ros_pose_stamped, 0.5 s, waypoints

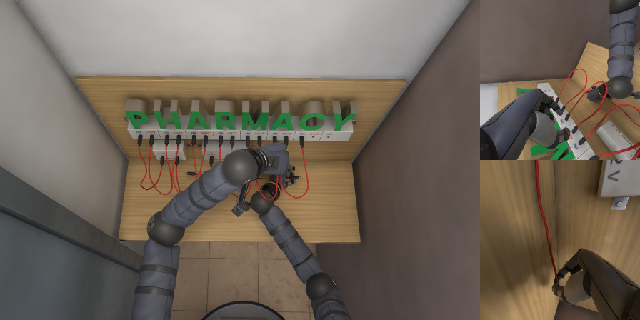R 654 -157 28, 17 -75 -64, 98 21 2, 2, tips 14 34 124, 16 56 127, 6 45 63, -10 43 56, -22 41 51. L 579 -39 376, 59 18 -79, 0 98 22, 16, tips 15 -25 124, 15 -68 125, 7 -44 74, -10 -40 66, -21 -39 60. Base. Camera 190 21 1287, 39 1 -92, 2 -100 0
right_pose: {position: {x: 0.6538, y: -0.1567, z: 0.0281}, orientation: {x: 0.574, y: 0.702, z: -0.258, w: 0.334}}
right_gripper: {position: 0.0016}
right_thumb: {thumb_x: 0.0136, thumb_y: 0.0337, thumb_z: 0.1244}
right_index: {index_x: 0.0159, index_y: 0.0558, index_z: 0.1266}
right_middle: {middle_x: 0.0062, middle_y: 0.0446, middle_z: 0.0626}
right_ring: {ring_x: -0.0102, ring_y: 0.0429, ring_z: 0.0558}
right_little: {little_x: -0.0220, little_y: 0.0414, little_z: 0.0508}
left_pose: {position: {x: 0.5790, y: -0.0393, z: 0.3763}, orientation: {x: 0.034, y: 0.945, z: 0.106, w: 0.308}}
left_gripper: {position: 0.0160}
left_thumb: {thumb_x: 0.0149, thumb_y: -0.0250, thumb_z: 0.1243}
left_index: {index_x: 0.0152, index_y: -0.0684, index_z: 0.1253}
left_middle: {middle_x: 0.0065, middle_y: -0.0437, middle_z: 0.0739}
left_ring: {ring_x: -0.0098, ring_y: -0.0403, ring_z: 0.0661}
left_little: {little_x: -0.0211, little_y: -0.0392, little_z: 0.0599}
base: {forward: 0.0000, left: 0.0000, turn_left: 0.000}

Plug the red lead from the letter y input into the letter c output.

right_pose: {position: {x: 0.6509, y: -0.2206, z: 0.0339}, orientation: {x: 0.539, y: 0.747, z: -0.226, w: 0.318}}
right_gripper: {position: 0.0000}
right_thumb: {thumb_x: 0.0149, thumb_y: 0.0437, thumb_z: 0.1214}
right_index: {index_x: 0.0179, index_y: 0.0456, index_z: 0.1230}
right_middle: {middle_x: 0.0061, middle_y: 0.0447, middle_z: 0.0625}
right_ring: {ring_x: -0.0104, ring_y: 0.0432, ring_z: 0.0558}
right_little: {little_x: -0.0214, little_y: 0.0416, little_z: 0.0515}
left_pose: {position: {x: 0.5304, y: -0.0659, z: 0.3342}, orientation: {x: -0.045, y: 0.939, z: 0.103, w: 0.326}}
left_gripper: {position: 0.0157}
left_thumb: {thumb_x: 0.0151, thumb_y: -0.0249, thumb_z: 0.1243}
left_index: {index_x: 0.0151, index_y: -0.0686, index_z: 0.1252}
left_middle: {middle_x: 0.0065, middle_y: -0.0439, middle_z: 0.0734}
left_ring: {ring_x: -0.0099, ring_y: -0.0399, ring_z: 0.0656}
left_little: {little_x: -0.0208, little_y: -0.0393, little_z: 0.0600}
